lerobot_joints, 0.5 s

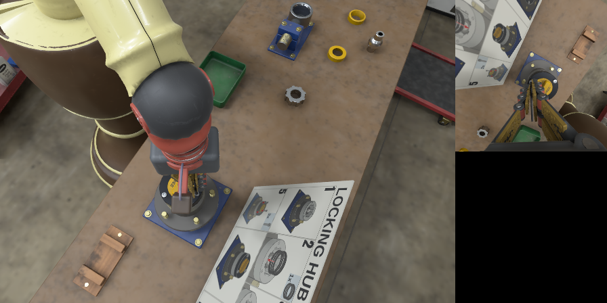R joints 35 17 28 86 -1 48 -147, 517 -344 184, 0 -1 -100, -92 -39 1, 4. Torso joints 256. Camera 629 -487 726, -13 38 -91, 94 35 1
{"j1.pos": 35.0, "j2.pos": 17.2, "j3.pos": 28.4, "j4.pos": 86.2, "j5.pos": -0.8, "j6.pos": 47.8, "j7.pos": -147.4, "grip.pos": 3, "t1.pos": 256.5}

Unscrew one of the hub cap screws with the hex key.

{"j1.pos": 35.0, "j2.pos": 17.1, "j3.pos": 28.0, "j4.pos": 85.7, "j5.pos": -0.5, "j6.pos": 48.7, "j7.pos": -112.6, "grip.pos": 0, "t1.pos": 256.5}
